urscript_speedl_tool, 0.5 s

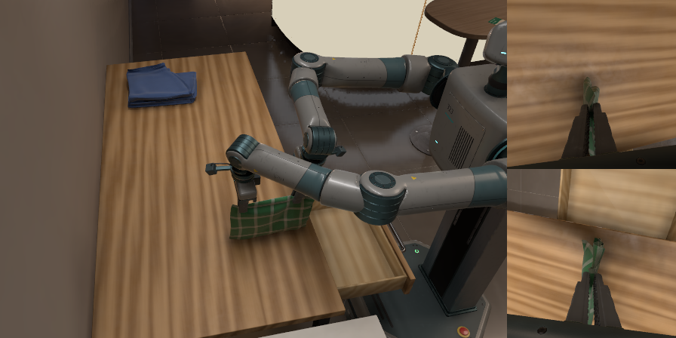R 133 999 942, -16 98 15, 22 18 -96, 8. L -28 1000 905, -3 98 19, -23 -19 96, 8. Base. Camera 1972, 0 68 73, 100 0 0

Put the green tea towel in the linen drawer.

speedl(in_tool([0.024, -0.028, -0.017, -0.03, -0.06, -0.30]), a=5) # right
rq_move(243) # right
speedl(in_tool([-0.030, -0.024, -0.023, -0.01, 0.06, -0.30]), a=5) # left
rq_move(246) # left
set_base([0.000, 0.000, 0.000])
